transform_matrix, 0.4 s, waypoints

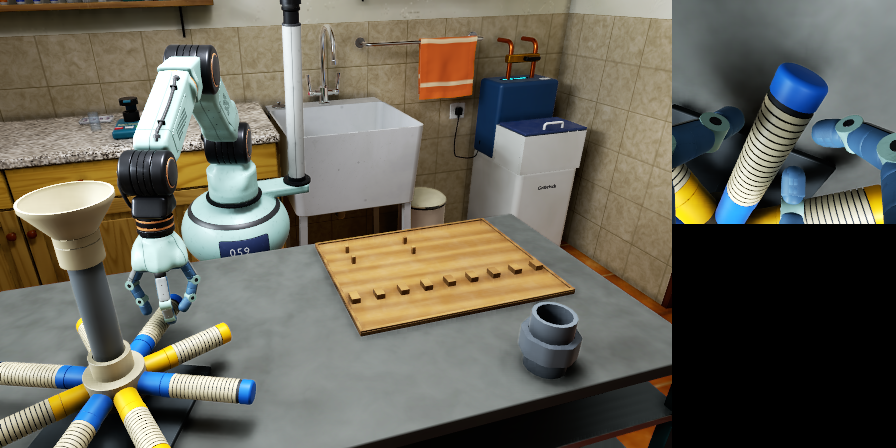R 596 -209 80, 9 -5 -99, 54 84 0, 48, tips 0 -40 147, 23 18 144, -20 20 143. Base. Camera 1371 -152 594, -85 29 -44, 33 94 -2
matrix: -0.838 0.539 0.088 0.596 0.536 0.843 -0.055 -0.209 -0.104 0.001 -0.995 0.080; gripper: 0.048; thumb: 0.000 -0.040 0.147; index: 0.023 0.018 0.144; middle: -0.020 0.020 0.143
base: 0.000 0.000 0.000

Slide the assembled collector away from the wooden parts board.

matrix: -0.838 0.539 0.088 0.559 0.536 0.842 -0.055 -0.185 -0.104 0.002 -0.995 0.152; gripper: 0.072; thumb: 0.000 -0.044 0.147; index: 0.038 0.023 0.146; middle: -0.038 0.023 0.146
